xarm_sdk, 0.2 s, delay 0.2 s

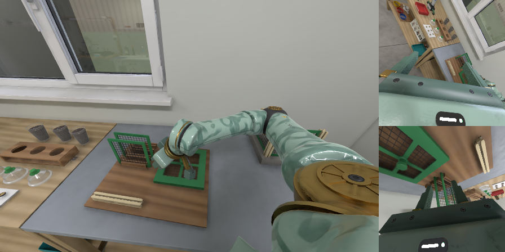R 480 -208 137, 57 10 -82, -18 98 0, 46. L 302 364 425, 84 -22 -50, 1 -91 42, 110. Base. Head -42 35. Camera 169 -59 521, 60 -55 -58, -67 -74 0
right.set_servo_cartesian([480.1, -207.7, 136.9, 179.8, 35.4, -169.9])
right.set_gripper_position(356)
left.set_servo_cartesian([302.5, 364.3, 424.5, 139.6, -49.1, 33.7])
left.set_gripper_position(850)
base.move(0.0, 0.0, 0.0)
head.move(-42.4, 35.2)

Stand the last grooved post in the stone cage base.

right.set_servo_cartesian([472.6, -130.7, 108.3, 179.6, 35.8, -152.6])
left.set_servo_cartesian([302.3, 364.0, 424.6, 139.5, -49.2, 33.7])
base.move(0.0, -0.2, 0.0)
